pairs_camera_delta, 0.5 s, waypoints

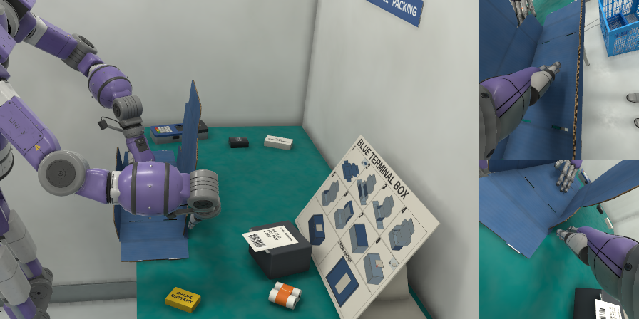R -76 205 1350, 19 90 40, -18 -37 91, 36, tips 48 97 88, 26 142 99, 5 154 102, -18 145 98. L -312 64 1655, -20 80 56, -65 -54 54, 30, tips 56 -104 74, 26 -143 97, 4 -155 99, -18 -145 97. Base. Camera 1646, 6 -89 -45

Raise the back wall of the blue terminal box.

R: position x=-7 y=+3 z=-2 rotation rx=-1.2 ry=+1.0 rz=+4.3 grip=-1 thumb thumb_x=+0 thumb_y=+1 thumb_z=+0 index index_x=+0 index_y=+0 index_z=+0 middle middle_x=+0 middle_y=-1 middle_z=+1 ring ring_x=+0 ring_y=+0 ring_z=+0 | L: position x=-1 y=+4 z=+2 rotation rx=+0.8 ry=-0.3 rz=+1.0 grip=-1 thumb thumb_x=+0 thumb_y=+0 thumb_z=+0 index index_x=+0 index_y=+0 index_z=+0 middle middle_x=+0 middle_y=+3 middle_z=+4 ring ring_x=+0 ring_y=-1 ring_z=+0 | base forward=+0 left=+0 turn_left=+0.0
